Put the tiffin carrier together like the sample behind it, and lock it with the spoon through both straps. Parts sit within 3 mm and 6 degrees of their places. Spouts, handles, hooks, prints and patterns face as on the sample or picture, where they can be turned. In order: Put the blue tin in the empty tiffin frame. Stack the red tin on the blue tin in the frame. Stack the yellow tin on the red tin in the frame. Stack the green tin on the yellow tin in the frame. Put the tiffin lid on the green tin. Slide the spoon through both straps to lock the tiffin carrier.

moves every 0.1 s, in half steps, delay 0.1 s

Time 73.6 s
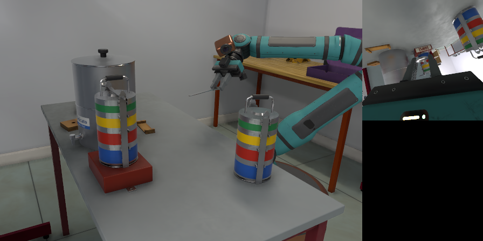C520 R538575542456559432577485438029

R566498499500444498500
R567502497500444498500
R567506495500444498500
R565512491500444496500
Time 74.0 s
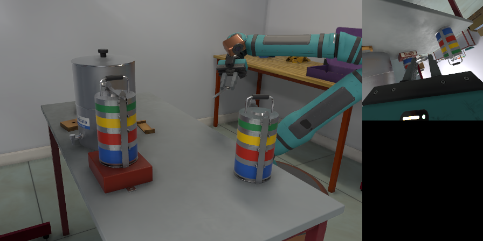C520 R548575542477559423591486462029

R564516485500444496500
R557516474500446498500
R548516463500448498500
R529506455500456498500
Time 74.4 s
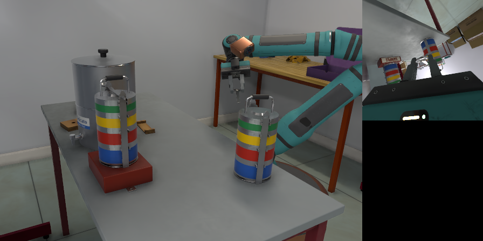C520 R558577539500560420598485489029

R512494449500468498500
R500490460500480500500
R497490474
hold
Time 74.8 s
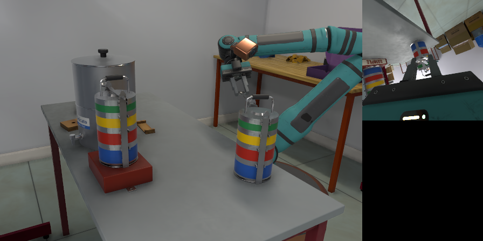C520 R560577532514560421599485506029

hold
hold
R498500502
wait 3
R496500504
hold
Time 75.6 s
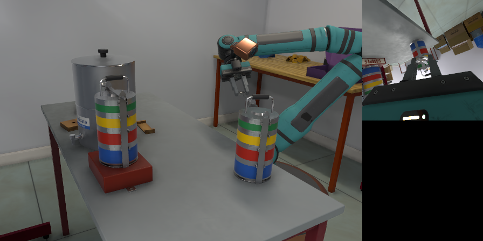C520 R560577531515560421599485507029

hold
hold
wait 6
R498498500
hold
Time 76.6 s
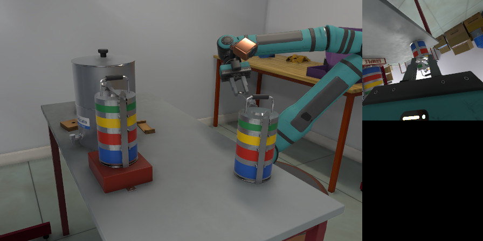C520 R559577531515560421599485507029

hold
hold
R487484489
R476472475500498498500
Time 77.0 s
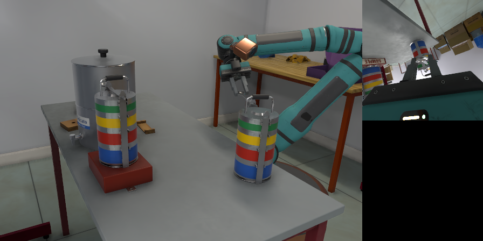C520 R559577531515560421599485507029

R468462460
R467462454
R475470453
R484480458
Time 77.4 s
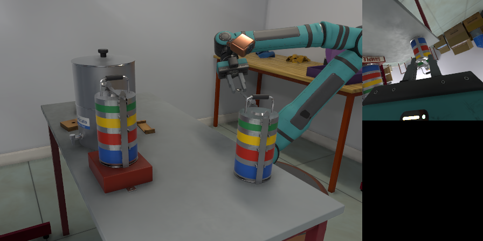C520 R556573526516560422598484508029

R491488467
R497494475
hold
hold
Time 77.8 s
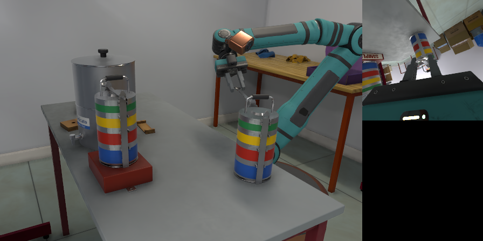C520 R554570520516560422598484508029

hold
R500498500
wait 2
R498500498
R499500494
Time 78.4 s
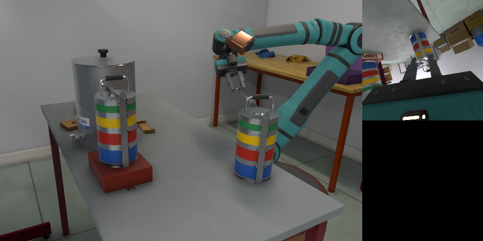C520 R554570519516560422598484508029

R499500492
R499498490
R499498490
R499498488
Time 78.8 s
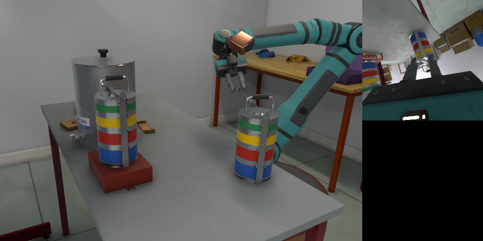C520 R554570518516560422598484508029

R499498488
R499498488
hold
hold
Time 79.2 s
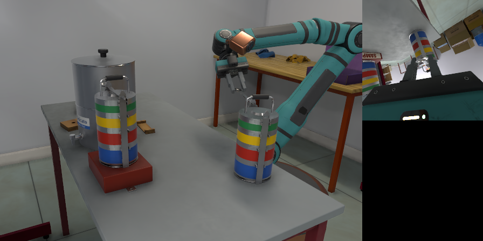C520 R554570516516560422598484508029

hold
R500500500
hold
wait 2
R501498488
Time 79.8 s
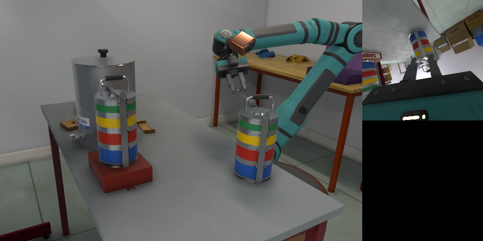C520 R554570515516560422598484508029

R503498472
R503498454
R504498442
R505498436
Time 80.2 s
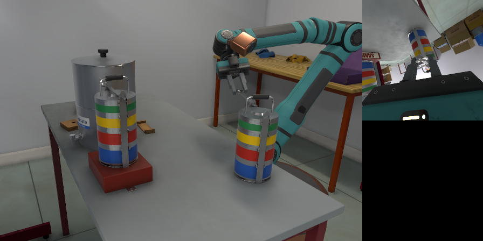C520 R554570511516560422598484508029

R505498432
R505498432
R505498430
R505498434
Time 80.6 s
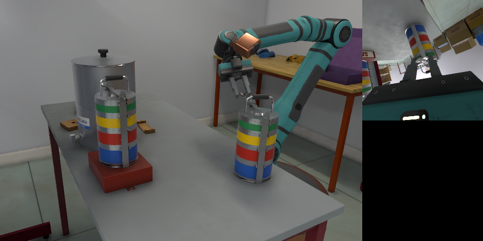C520 R555570501516560422598484508029

R505498438
R503498450
R502498462
R502498478
